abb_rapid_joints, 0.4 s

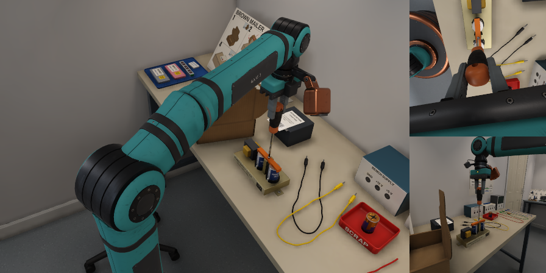R joints -46 -6 94 0 92 104, 429 384 1077, -1 0 -100, 85 53 -1, 31. Base. Camera 160 -434 1703, 6 76 -65, 100 -8 0
MoveAbsJ [-46.1,-5.8,93.6,0.1,92.5,104.1], vmax, fine, tool0;
g_MoveTo 31.1;
Set_base [0.0,0.0,0.0];

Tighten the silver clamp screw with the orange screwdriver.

MoveAbsJ [-46.3,-5.9,93.6,-0.2,92.2,46.4], vmax, fine, tool0;
g_MoveTo 21.6;
